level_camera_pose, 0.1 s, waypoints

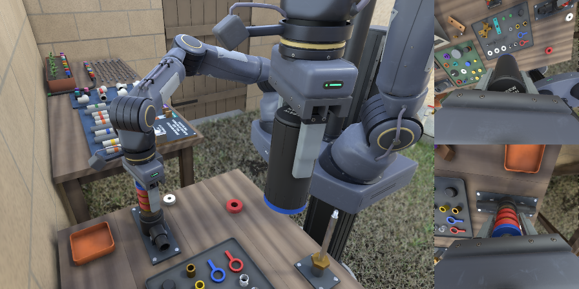R -164 446 483, 0 100 0, -66 0 75, 54. L 95 185 287, 0 100 0, -13 0 99, 57. Base. Camera 556, 0 52 85, 100 0 0
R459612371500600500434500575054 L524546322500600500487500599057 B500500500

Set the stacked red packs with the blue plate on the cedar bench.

R459611371500600500434500575037 L524546322500600500487500599047 B501500500
